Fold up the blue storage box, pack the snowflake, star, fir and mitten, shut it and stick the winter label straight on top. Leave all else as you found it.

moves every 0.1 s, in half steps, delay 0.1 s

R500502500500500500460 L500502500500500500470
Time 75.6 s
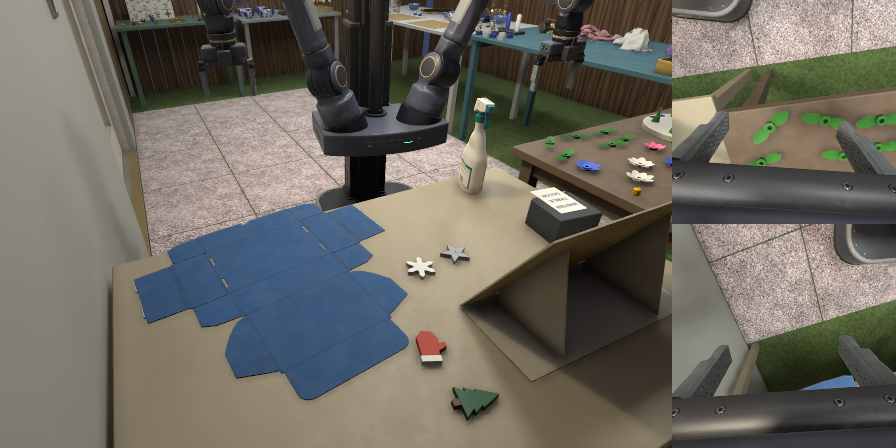C533 R427580531500600500598500520110e462508599 L656588556500600500598500520110e621510623

R510500496500496500460 L472500498498510500500
R524500490500488498460 L428498494494524498500
R536500486500484498460 L394496490492534498500
R538502484500484498460 L388496490492536498500
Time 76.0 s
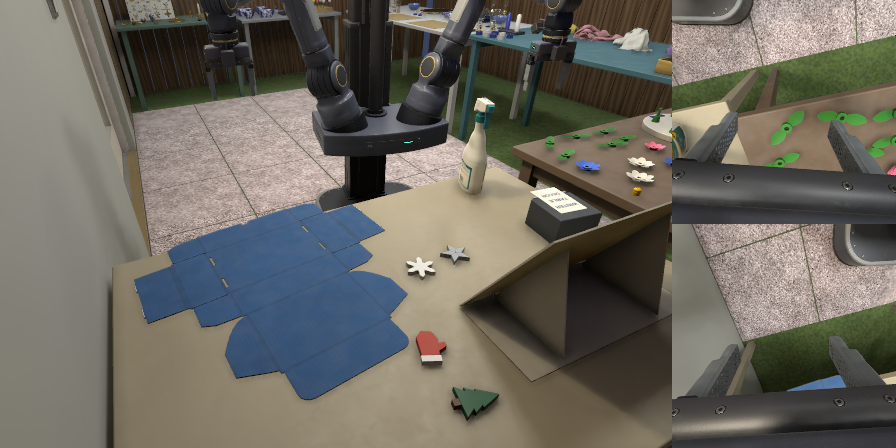C533 R431580529501600500596499527076e462508599 L644587555501600497600499506080e618509628

R540500482500482498500 L384496490492538498500
R540500482498482498500 L386496490492536498500
R540500482498482498500 L386496490492536498500
R540500482500484498500 L388496490492536498500
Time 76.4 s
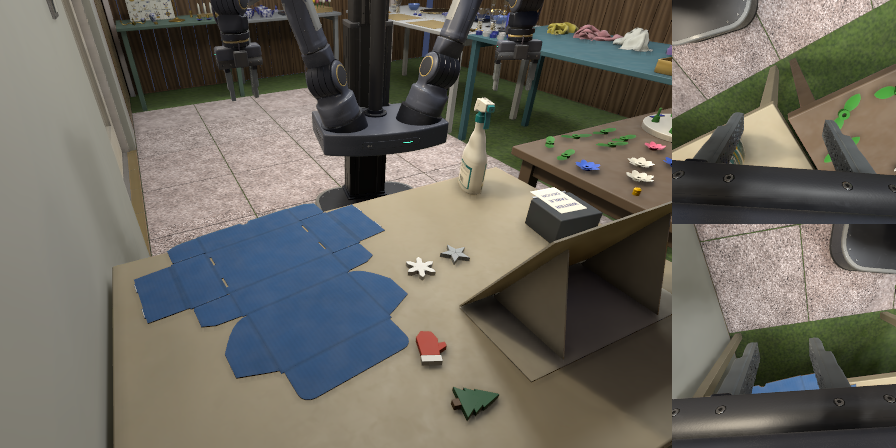C533 R439580525502600500592499539051e462509599 L620586553501600491598497480080e615509634

R540500482500484496500 L386498488492538498500
R538500482500484498500 L390498490492538498500
R538500482500482498500 L388496490492536498500
R540500482500482498500 L384496490492538500500
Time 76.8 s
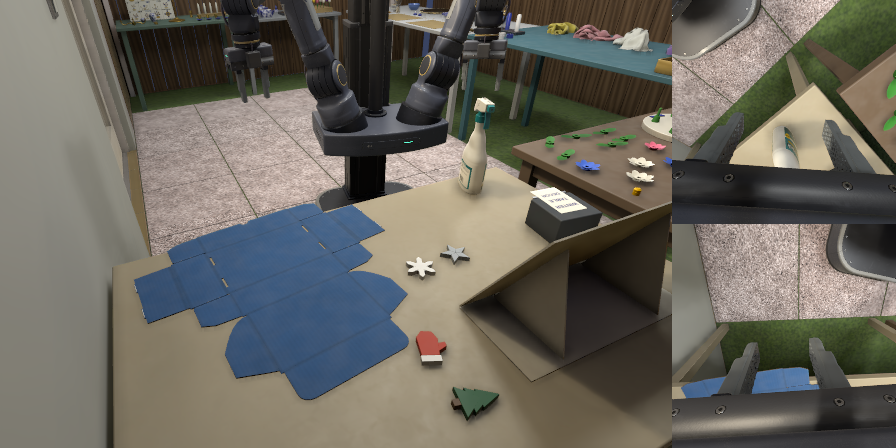C533 R447580521503600500587497550051e461509596 L596585551500599485589493454080e616509633

R538500482498484498500 L388498488492536500500
R540500482498484498500 L386496488492538500500
R540502482500482498500 L384496488492538498500
R538500484500482496500 L388496490492536498500
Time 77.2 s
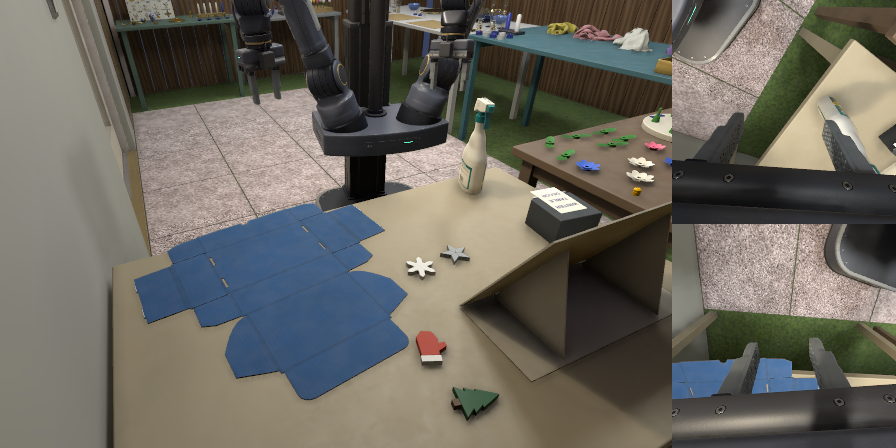C533 R455580517505600500580496560051e460510594 L572584549497598480573488433080e617509624

R538500484500484496500 L388498490490536498500
R538500484498484498500 L388496490490536500500
R540500482498482498500 L386496488492538498500
R538500482500484498500 L386496488492538498500
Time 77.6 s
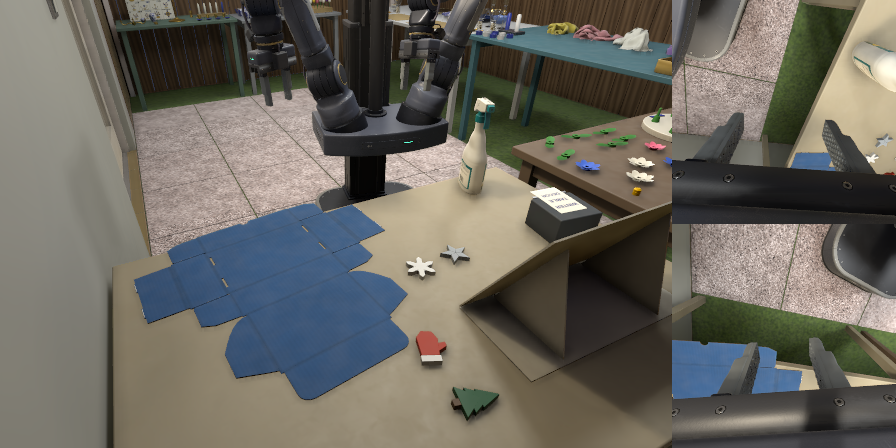C533 R463580513507600500572495570051e460510591 L548583547492597475553483417080e613509609

R540500482500484498500 L384498490492538498500
R540500484500484498500 L388496490492536500500
R540500484500482498500 L386496490492538498500
R538500482500482498500 L386496490490538498500
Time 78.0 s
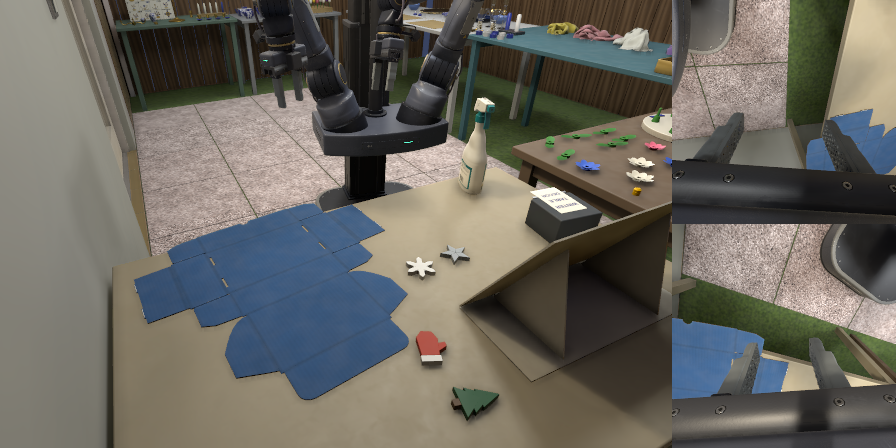C533 R471579509508600502563494578051e460511586 L525582545487595473528477407080e602511593

R530500486498486498500 L414498494492528500500
L458498496
hold
L502500500500500500500
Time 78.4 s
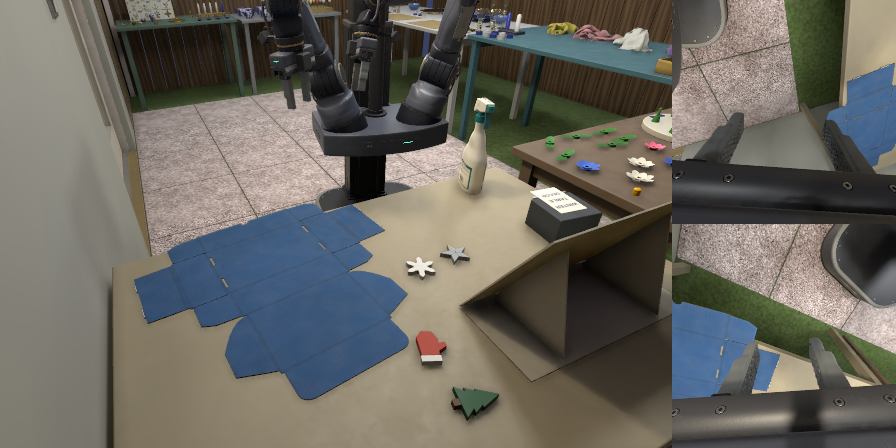C533 R475579507508600501558494582051e460512584 L513582544484594471516474405080e595512587

L502502502
hold
B501498501
B503492504
B506483509
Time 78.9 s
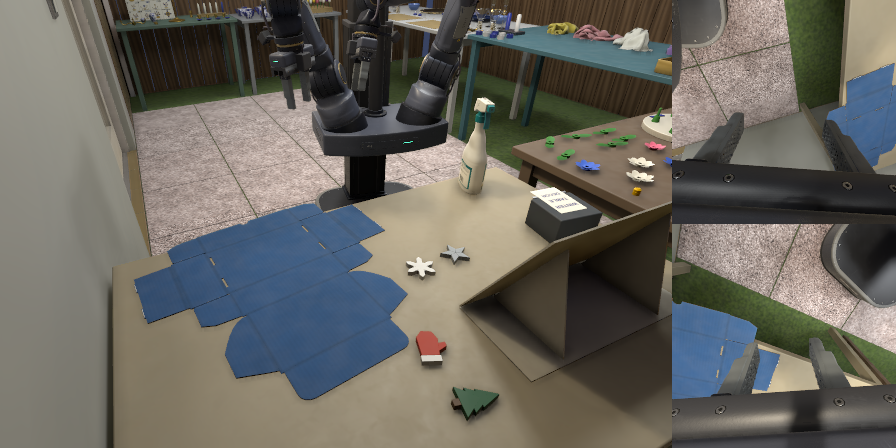C533 R475579507508600501557494582051e459512583 L513582543484594471517474405080e594512587

B509474513
B513466517
B516459520
B518452524
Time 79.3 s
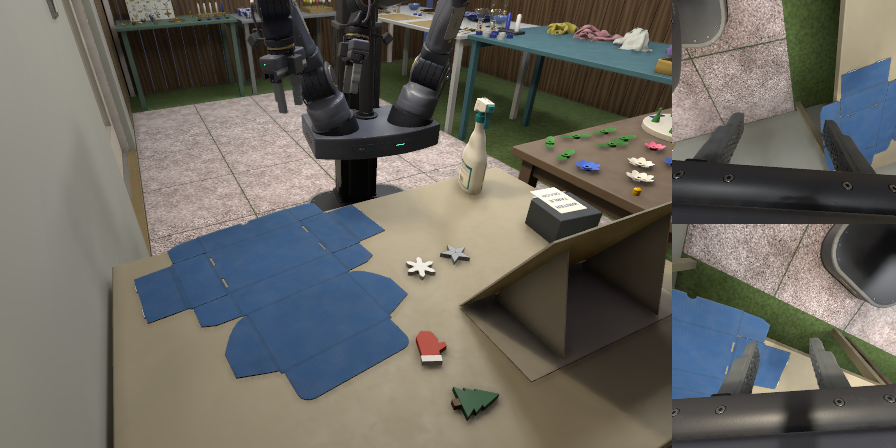C533 R468579496508600502554494584051e449512571 L505582535485594471521474406080e584512582

B521446528
B523441530
B525437532
B525435532
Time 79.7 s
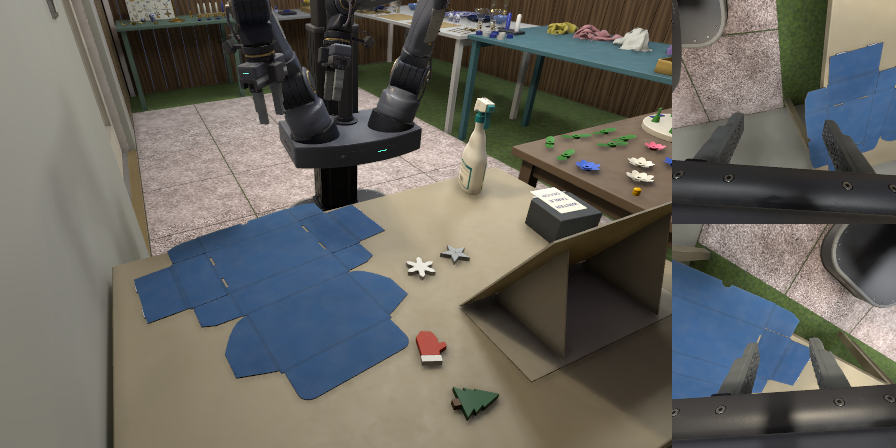C533 R458579476508600502546494589051e433512550 L491582518488595470529474408080e566512572

B526434534
B526432535
B526433534
B525435533
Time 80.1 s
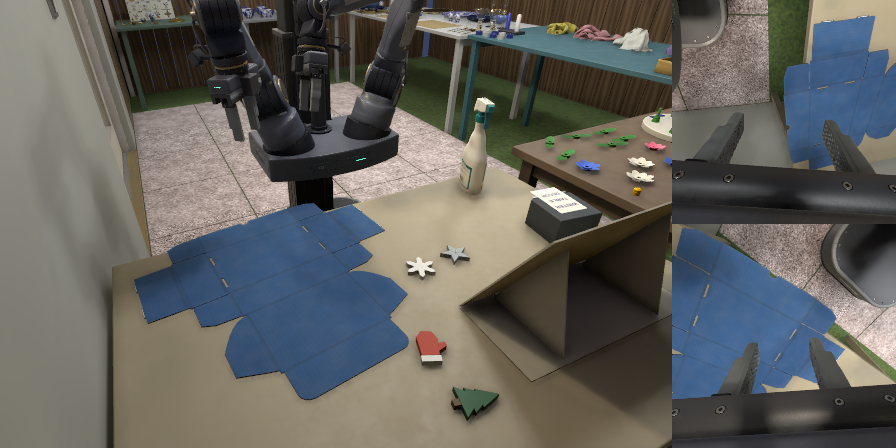C533 R449579452508600503537494593051e416512523 L477582497491595469538474411080e546512558

B524438531
B522442529
B521446527
B519452525
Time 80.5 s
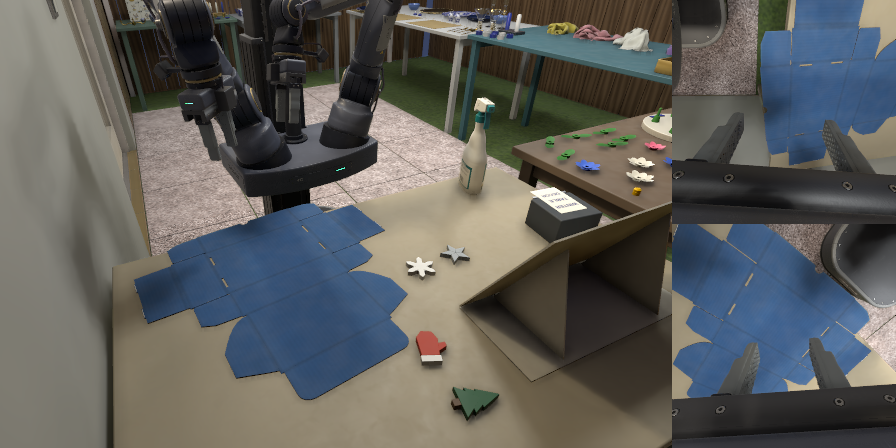C533 R442579431508600504529494596051e404512498 L467582478494595468546474415080e531512545

B516458522
B513465518
B509474513
B506483508
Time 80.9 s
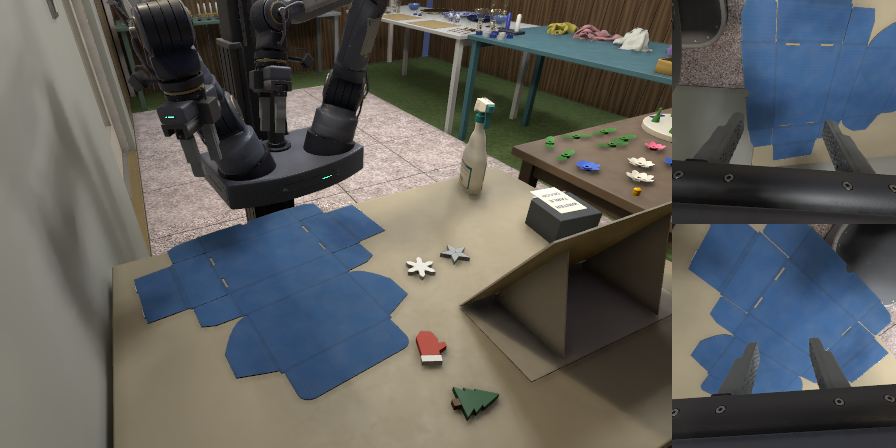C533 R440579417508600504524494597051e398512483 L462582465496595468550474417080e522512536

B503492504
hold
hold
hold
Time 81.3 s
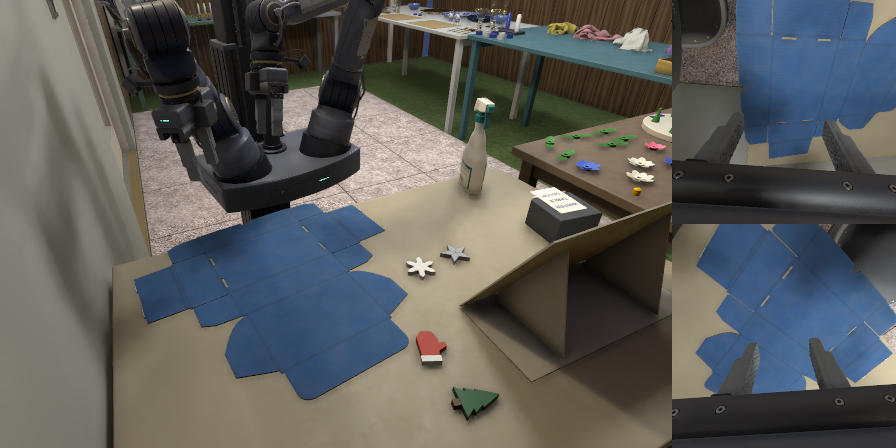C533 R439579415507600504523494597051e397512481 L461582464496595468551474418080e520512535

hold
R500502502 L500502502
R500510502e500510500 L500512502e500510500
R500526502e500526500 L500526502e500526500
R500542500e500540500 L500542500e500540500
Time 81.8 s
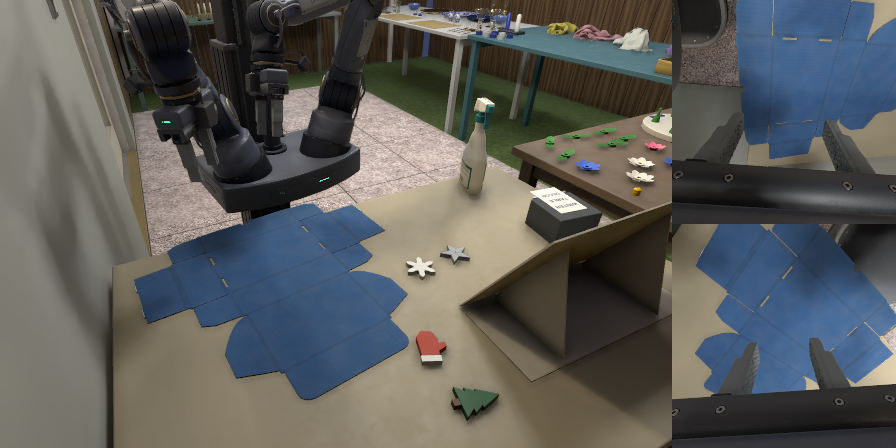C533 R439582416507600504523494597051e397514481 L461584464496595468551474418080e520515535

R500552500e500544498 L500552500e500544498
R500554502e500544498 L500554502e500544498
R500548502e500542500 L500548502e500544498
R500542502e500542500 L500542502e500542500
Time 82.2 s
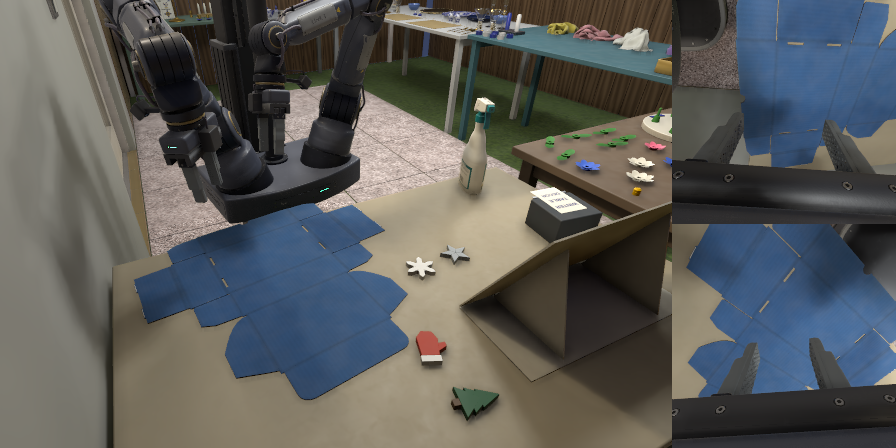C533 R439593415507600504523494597051e397523480 L461595464496595468551474418080e520524534

R500542502e500542500 L500544502e500542500
R500542502e500542500 L500542502e500542500
R500542502e500542500 L500542500e500542500
R500540500e500542500 L500540500e500542500
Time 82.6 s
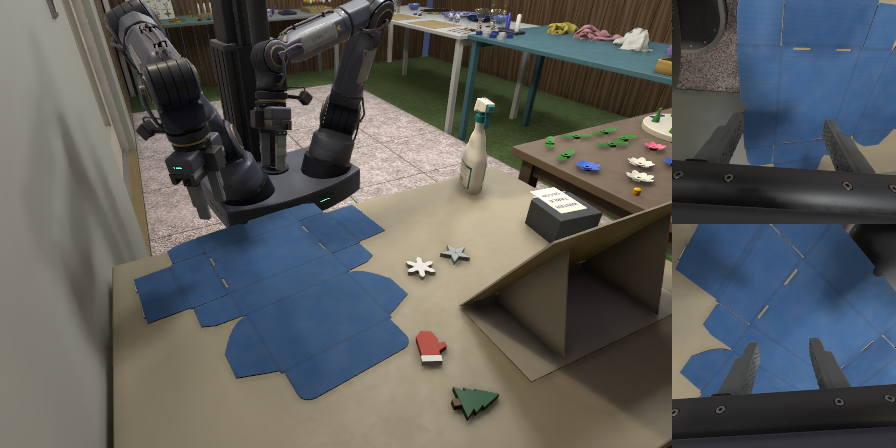C533 R439601416507600504523494597051e397532480 L461604464496595468551474418080e520533534

R500538500e500542500 L500538502e500542502
R500530502e500542502 L500530502e500542504
R500516502e500528502 L500518502e500526504
hold
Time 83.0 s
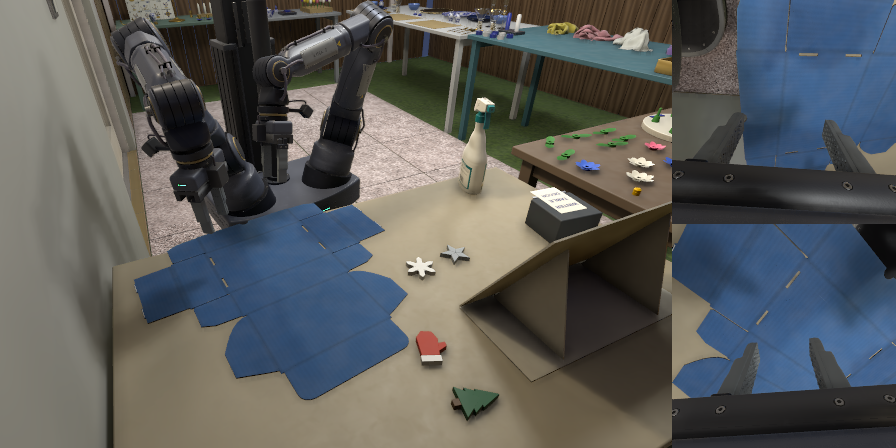C533 R439607415507600504523494597051e397540481 L461610464496595468551474418080e520541535

hold
hold
hold
R512540506498500504500 L502528508494506500500
R526576512496500506500 L504554516486512498500
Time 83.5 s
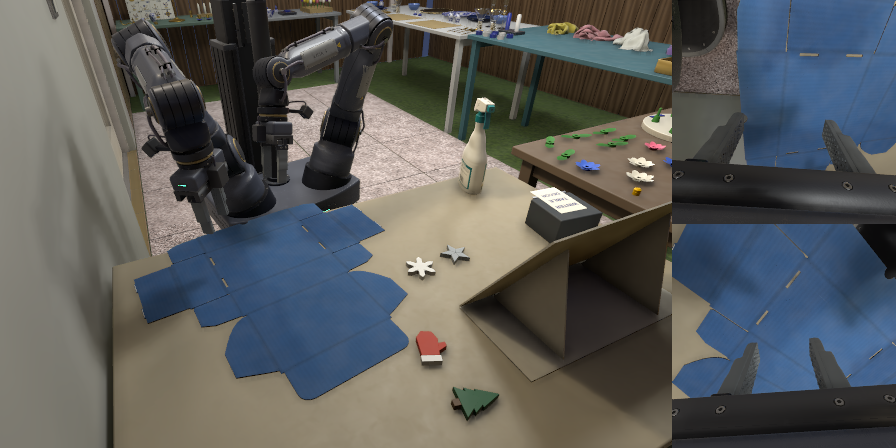C533 R439608415507600504523494597051e397540480 L461610464496594467550474418080e521540535

R534594516496500508500 L506566522482514498500
R532590514494500508500 L504564522482514498500
R526590512496498506500 L506566520482514498500
R520584510496498504500 L504560518484514498500
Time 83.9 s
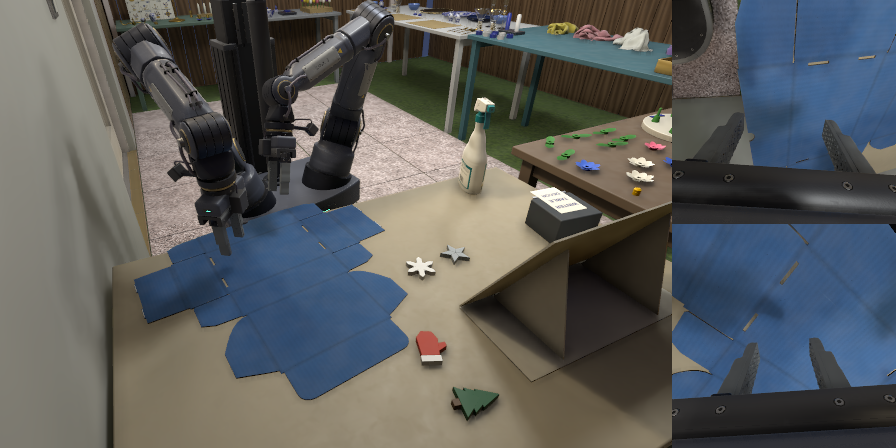C533 R446627418501600501523499597051e400542474 L462623468493590456542463417080e521539539

R512566506 L504538514490508498500
R506548504498502500500 L502516506
R514526512500510500500
R526512524500516500500
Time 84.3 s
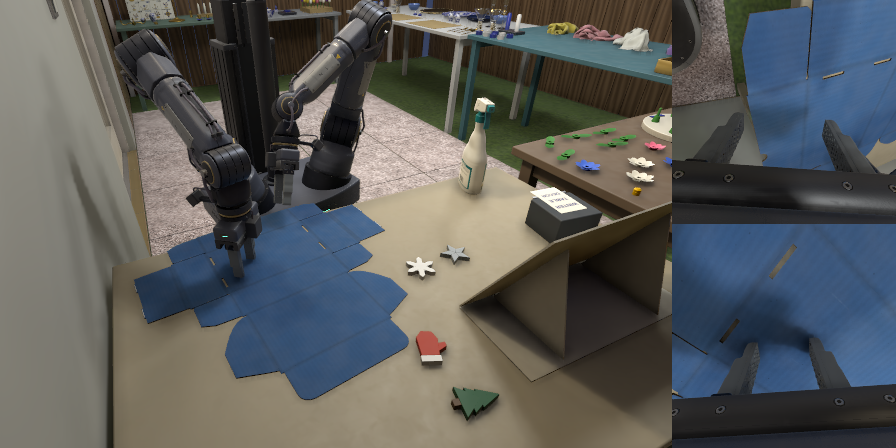C533 R448638419500600500523500597050e402543470 L463630470492587451537457418080e520538539

R536514530500518500500
R532514528500516500500
R520514520500512500500
hold
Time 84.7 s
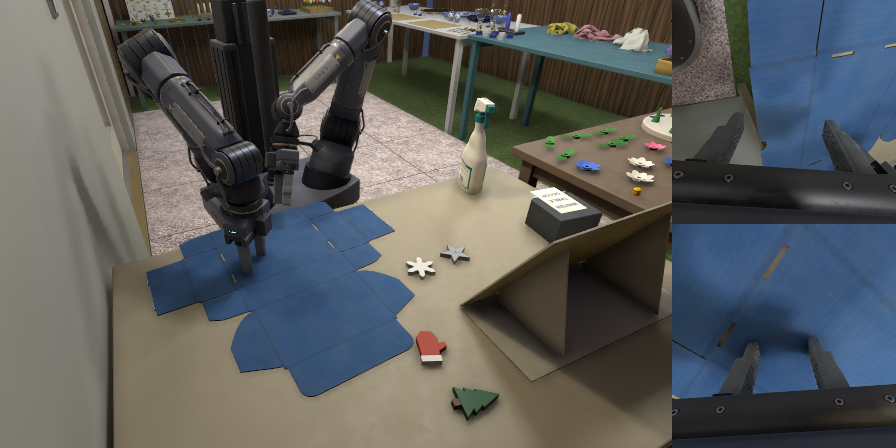C533 R454638423500600500534500594049e404543471 L463630470492587451537457418080e520538539

hold
hold
L500526486500496500500
L498550470500492500500
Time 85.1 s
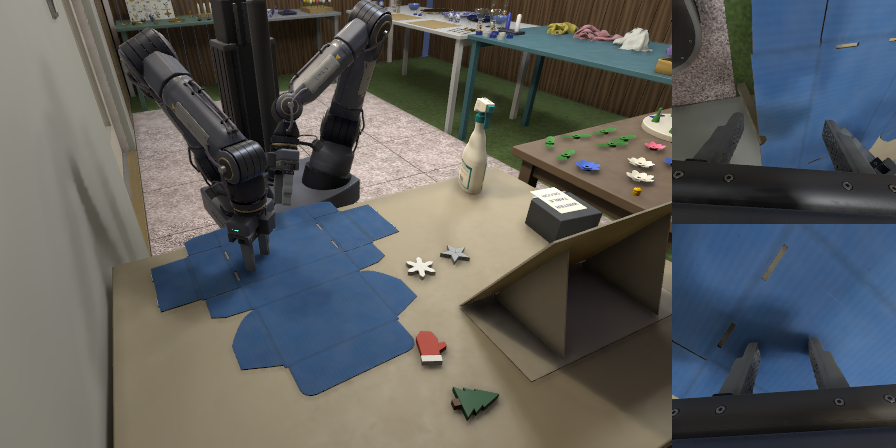C533 R454638424500600500535500594049e404543471 L463631469492587451538457418080e520539538

L498556468500492500500
L500534476500494500500
L504490480
L508448482500498500460
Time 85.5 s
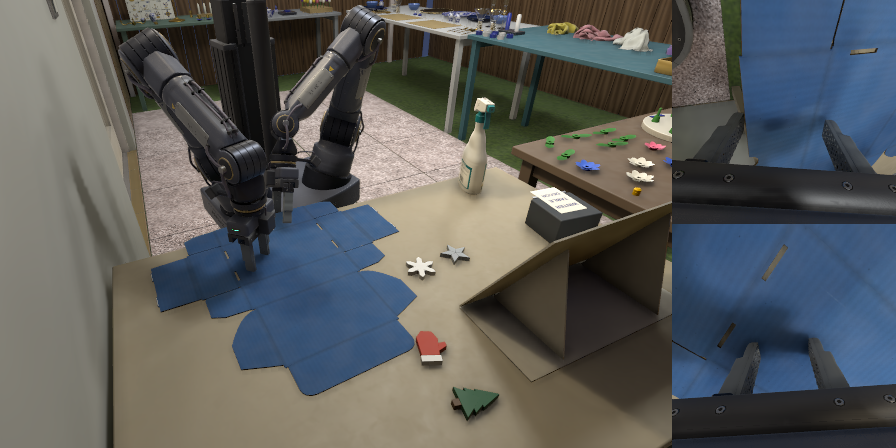C533 R454638424500600500535500594049e404543471 L462638463495587451542458420080e516541531

L516428476500500500460
L522430462500500502460
R502514506 L520446454502500504460
L518472456506498506462
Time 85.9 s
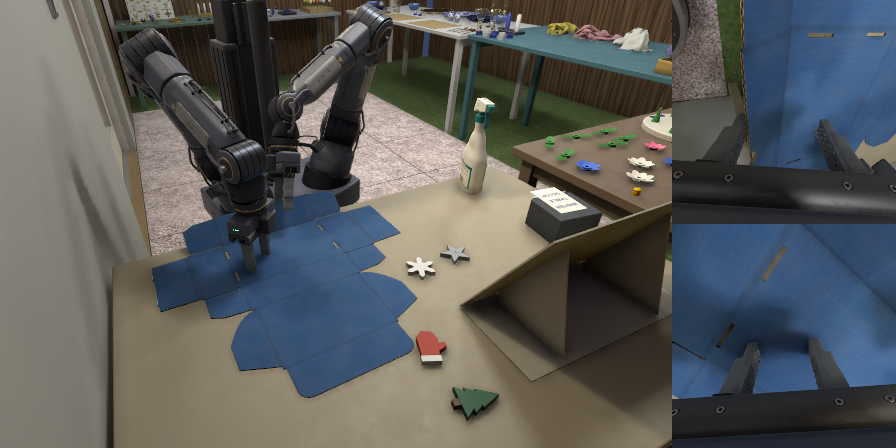C533 R455638424500600500535500594049e404543471 L465624457493588453542460418055e522541534

L512492474
L506496488
L502498494498500500500
hold
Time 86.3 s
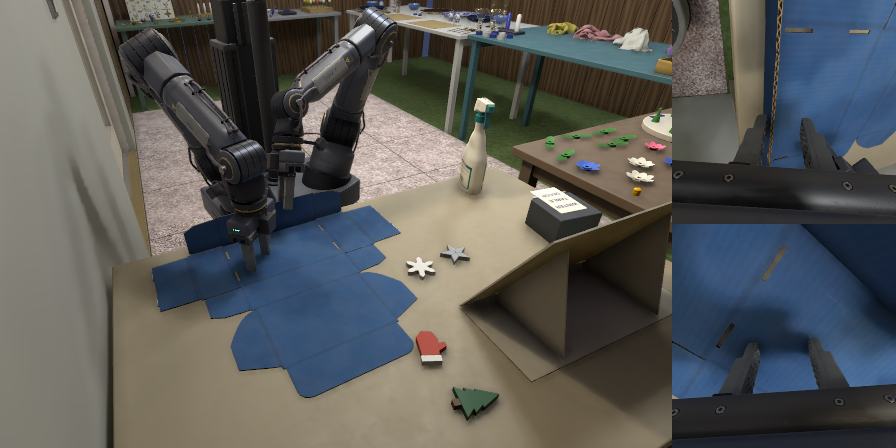C533 R455638424500600500536500593049e404543471 L467624454492589456543463417033e523542532

hold
hold
L500520496506500504500
L502542494514500508500
L504562494518500510500
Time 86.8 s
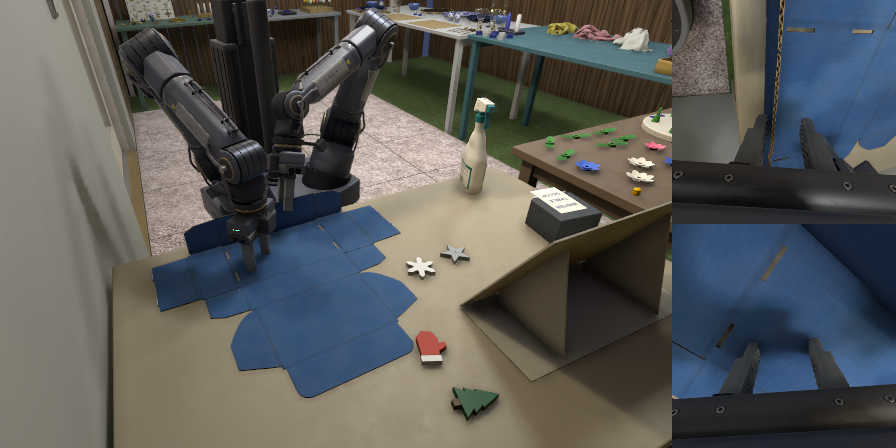C533 R455638424500600500536500593049e404543471 L467627454489591461544469416033e524544529

L504564496518500510467
L496548508522500512500e526534458
L490526518528500516500e528534466
L492510516520500512500e520522482
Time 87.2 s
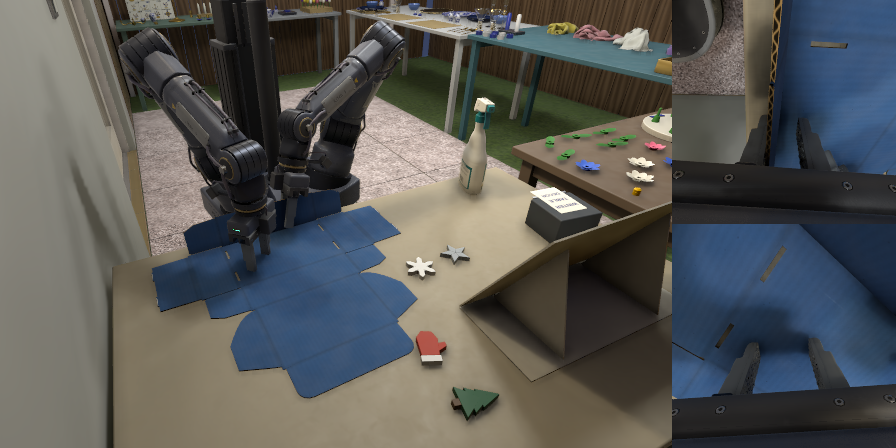C533 R455638424500600500535500594049e404543471 L466636456481595476546487412011e528550520

hold
hold
hold
hold
R488470508498496498500
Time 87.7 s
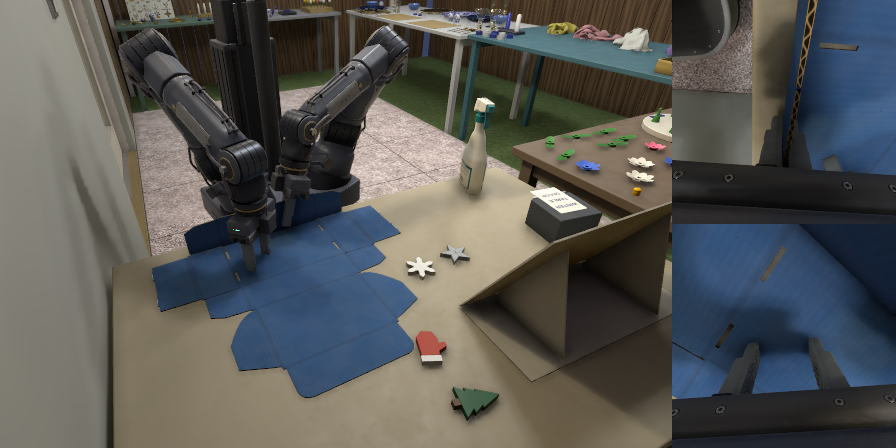C533 R455638424500600500535500594050e404543471 L466636456480595478545489412003e529551520

R472430512494494494460 L498504506504498502500
R448412516492492492460
R426428522492492492460
R410446526492492494460
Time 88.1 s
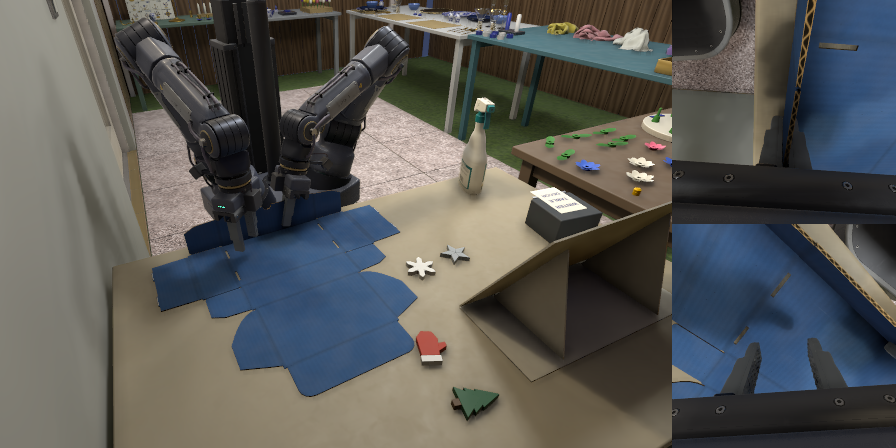C533 R445623427505600495531503595032e396538487 L465636456479596479546490412003e529552520

R406458530494492494468
R406468538494494494500
R410484544494494494500
R428520542492492494500
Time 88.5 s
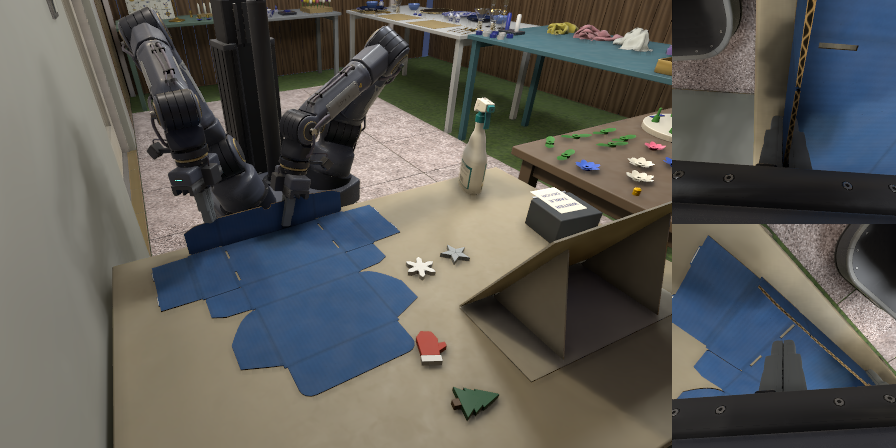C533 R425616435510599490526507596000e390536510 L465636456479596479546490412003e529552520

R450554532492492494500
R478564502496502494500
R504552472502516496500
R528532452506526500500
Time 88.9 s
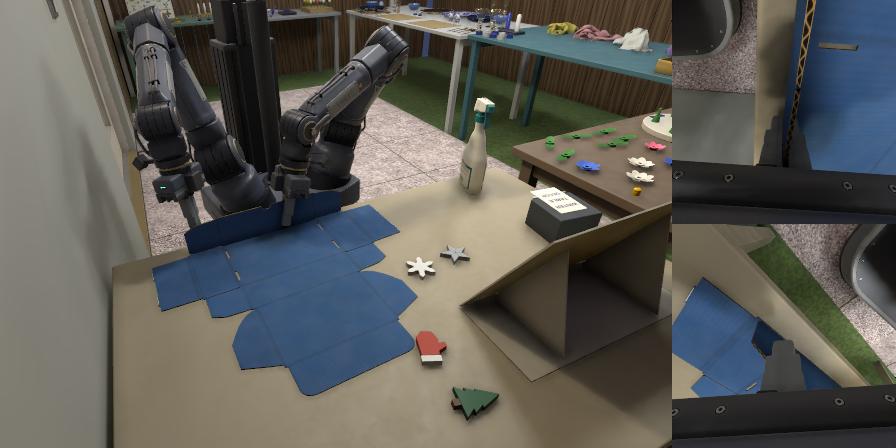C533 R420627436514598488528508596000e390536511 L465636456479596479546490412003e529551520

R546512450508534502500
R560502464510536502500
R566502486510536500500
R568502510508538500500
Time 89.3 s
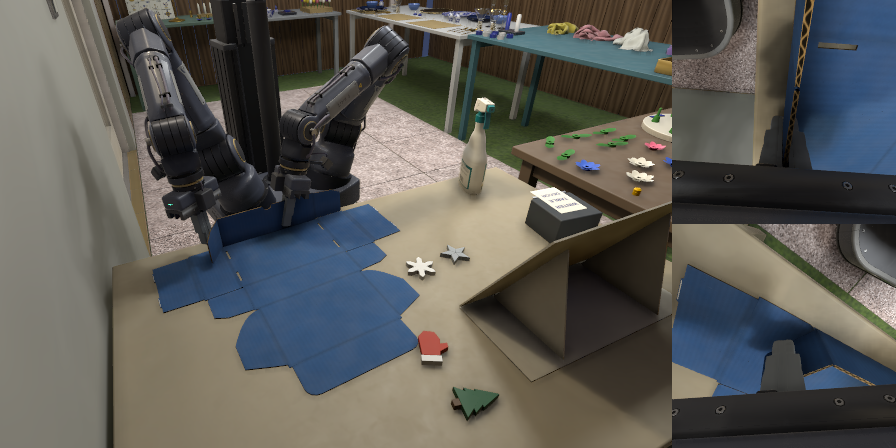C533 R431629429510599491551502586000e392537496 L466636456480596479547491412003e529551520

R562500532510538502500
R544500548510536502500
R528502556508532500500
R512502540504520500500
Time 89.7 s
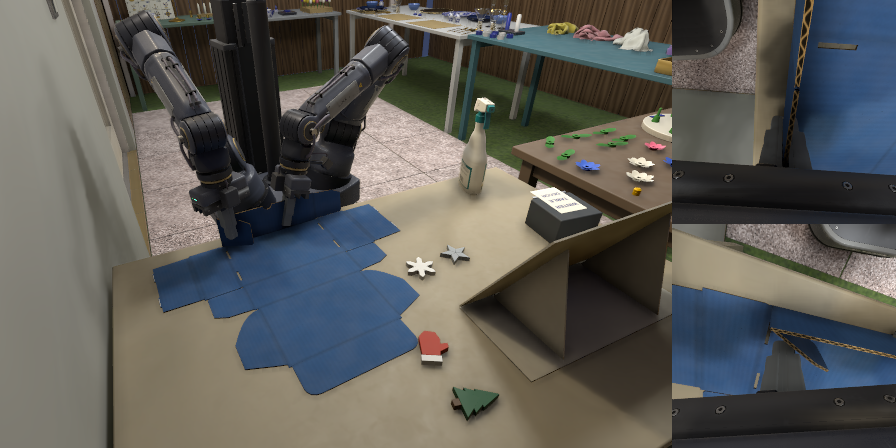C533 R441629437508600495571498570000e393537495 L466636456480596479546491412003e529551520

hold
hold
hold
R506458492504502498500
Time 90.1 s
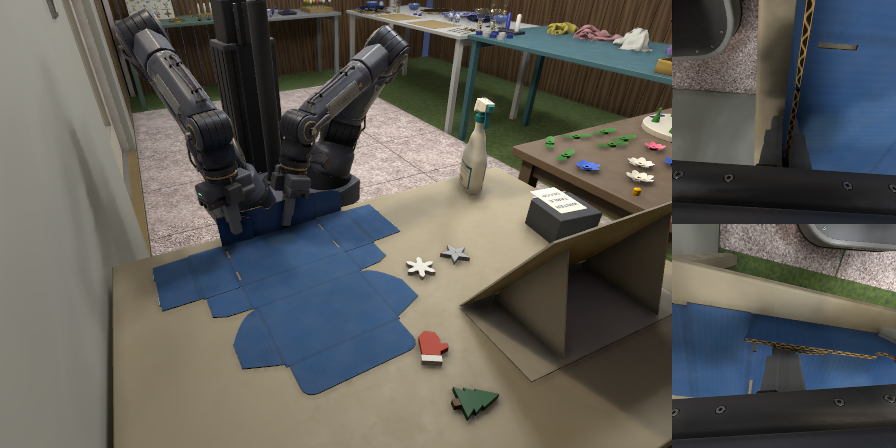C533 R441629439507600496573497568000e392537496 L466636457480596479546490412003e529551520

R512418476504504496500
R512406454504504494500
R508418434504502496500 L500502500
R506430422504502496500 L502492500496500508500
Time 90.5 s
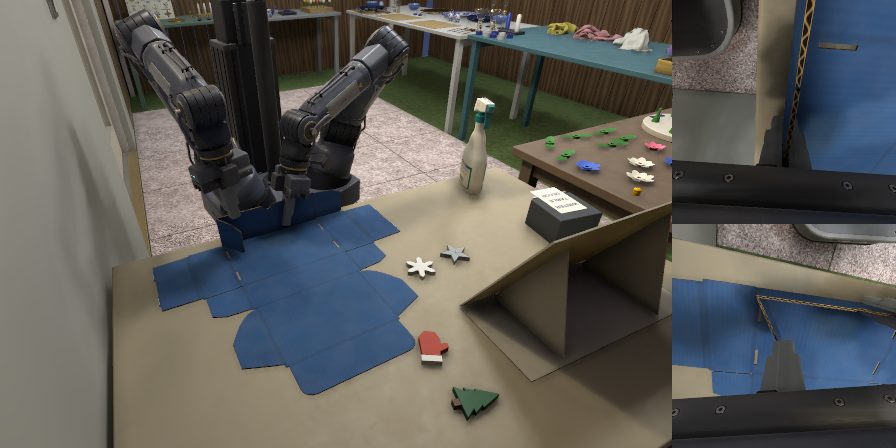C533 R443611430511599499575493566000e393537494 L465636457479596479546491412003e529551520

R504438414504504496500 L504478502492500518500
R494462408504504496500 L506468502490500522500
R482490402504504496500 L504468504488498524500
R470518402504504496500 L504468504488498524500
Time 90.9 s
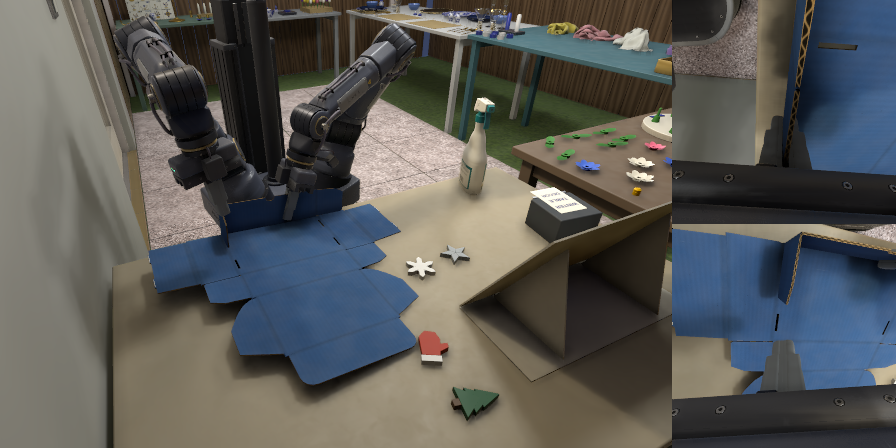C533 R442602411514599502576488564000e398540480 L467630457468591473547491412003e536551526

R464536406504504496500 L504470504490500522500
R462546408502504496500 L502480502494500514500
R468550416502504496500
R486568442
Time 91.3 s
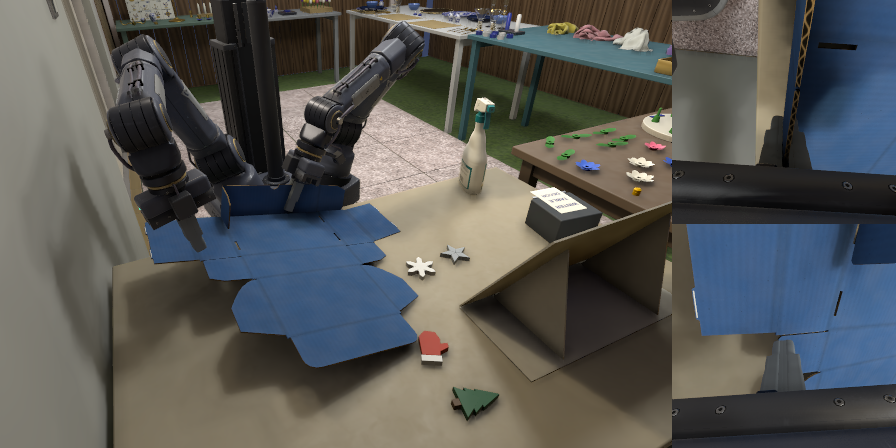C533 R435611392517598504578484561000e401547464 L467626457460586469548491413003e540550531

R506582474
R512558496
hold
hold
